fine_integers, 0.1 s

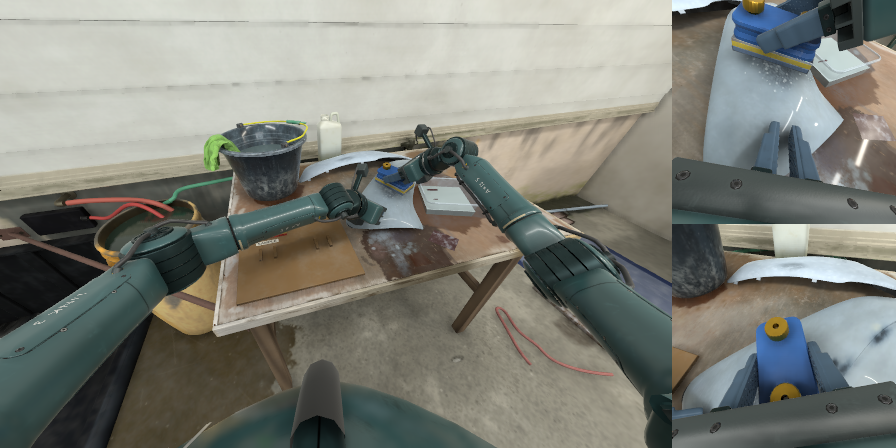R 733 -216 109, 66 45 -59, 64 -76 13, 55. L 621 -150 58, 57 -61 -55, -73 -68 -1, 13. Base. Camera 113 -4 435, 77 -4 -64, -5 -100 0
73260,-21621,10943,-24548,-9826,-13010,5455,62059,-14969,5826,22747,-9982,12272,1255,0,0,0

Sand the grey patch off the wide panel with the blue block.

73441,-21717,10843,-24540,-9813,-13007,3972,62078,-14968,4671,22928,-9968,11965,1238,-17,3,0
